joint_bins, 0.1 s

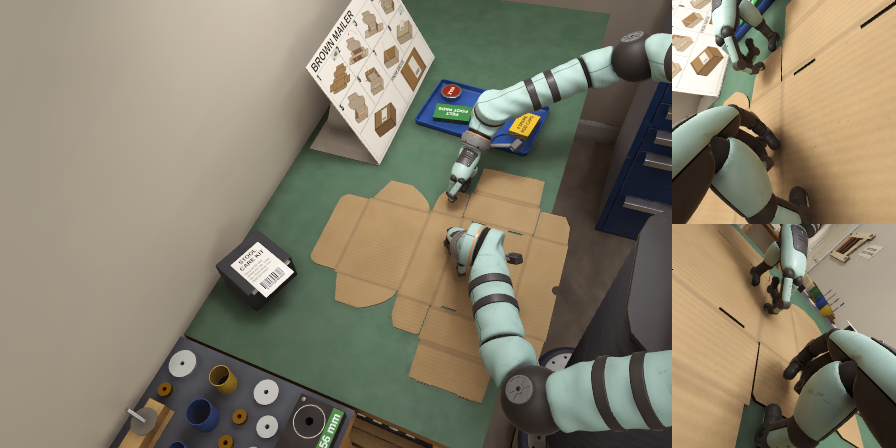R joints 46 45 -60 66 138 -50 -68, 510 -167 4, 8 26 -96, 25 93 27, 17, tips 13 17 91, 14 58 91, 5 36 62. L joints 50 25 -67 85 53 -58 29, 470 -9 1, 11 10 -99, -56 83 2, 28, tips 13 -11 91, 13 -66 91, 5 -37 62. Torso joints 336. Base. Camera 328 591 996, 34 -49 -81, -90 -41 -13

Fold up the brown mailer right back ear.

118 123 148 124 136 114 119 13 128 130 128 128 128 128 128 128 128 128 128 128 129 128 127 128 98 128 128 128 128 128 128 128 128 128 127 128 128 128
